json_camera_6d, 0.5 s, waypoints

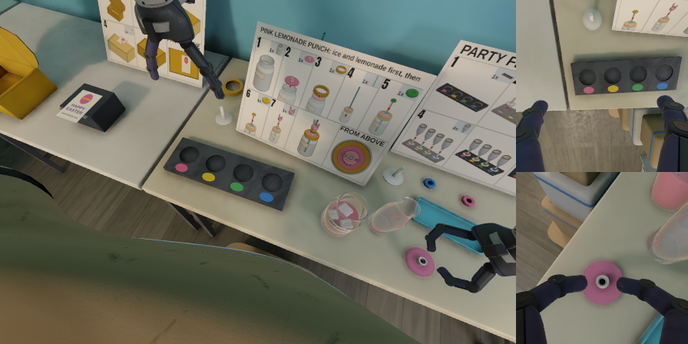R 386 195 498, -53 47 71, -15 -87 47, 30, tips 0 -24 130, 0 23 130. L -145 -178 448, 0 47 88, 93 32 -17, 126, tips 0 75 146, 0 -74 147. Base. Camera 581, 0 -47 -88
{"right": {"position": [0.386, 0.195, 0.498], "rotation": [-0.836, -0.143, -0.529, -0.148, -0.871, 0.468], "gripper": 0.030, "thumb": [0.000, -0.024, 0.130], "index": [0.000, 0.023, 0.130]}, "left": {"position": [-0.145, -0.178, 0.448], "rotation": [0.366, -0.821, 0.438, 0.931, 0.322, -0.173], "gripper": 0.126, "thumb": [0.000, 0.075, 0.146], "index": [0.000, -0.074, 0.147]}, "base": [0.000, 0.000, 0.000]}

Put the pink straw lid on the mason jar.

{"right": {"position": [0.385, 0.215, 0.538], "rotation": [-0.840, -0.137, -0.525, -0.147, -0.874, 0.463], "gripper": 0.030, "thumb": [0.000, -0.024, 0.130], "index": [0.000, 0.024, 0.131]}, "left": {"position": [-0.145, -0.178, 0.448], "rotation": [0.366, -0.821, 0.438, 0.931, 0.323, -0.173], "gripper": 0.126, "thumb": [0.000, 0.075, 0.146], "index": [0.000, -0.074, 0.147]}, "base": [0.000, 0.000, 0.000]}
